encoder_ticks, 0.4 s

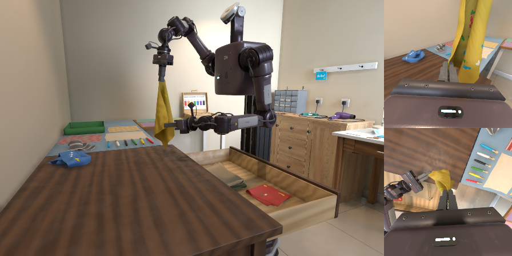R joints 142 6 -122 94 -65 44 -31, 482 -24 508, 10 -6 -99, 39 -92 9, 2. L joints -17 -3 10 109 -58 -8 -3, 479 59 282, 68 -72 -12, -73 -68 -8, 2. Torso joints 745. Base. Camera 760 1077 451, -37 -91 -17, -93 38 0
3664,2120,654,3115,1304,2545,1695,2,1859,2011,2164,3292,1392,1957,2014,2,745,0,0,2048

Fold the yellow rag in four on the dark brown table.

3694,2227,657,3251,1362,2450,1617,6,1888,2095,2178,3371,1325,1874,2096,0,745,0,0,2048
